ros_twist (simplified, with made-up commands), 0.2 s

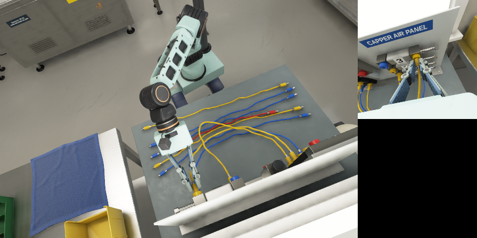R 655 -292 260, 76 -9 -64, -12 -99 0, 14. Camera 803 -270 934, -47 5 -88, 45 87 -19

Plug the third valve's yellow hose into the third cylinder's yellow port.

twist: {linear: {x: -0.001, y: -0.002, z: 0.000}, angular: {x: 0.00, y: -0.01, z: 0.00}}
gripper: {position: 0.024}
